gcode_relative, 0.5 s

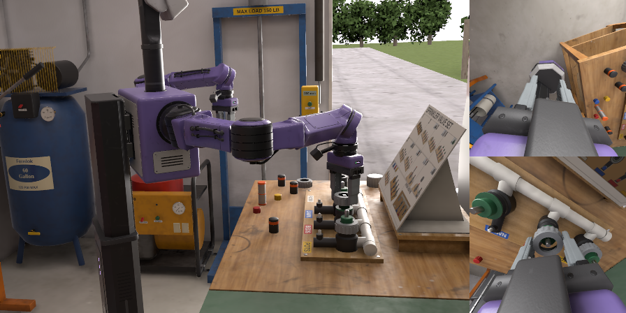R 459 -417 103, 0 1 -100, 16 -99 -1, 57. L 390 310 186, 0 0 -100, 50 -87 0, 41. Base. Camera -308 -1578 553, 35 91 -23, 93 -37 -4

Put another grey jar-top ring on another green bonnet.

T1 G91 G1 X-0.1 Y-0.6 Z-12.0 A0.0 B0.0 C0.0 S47.0
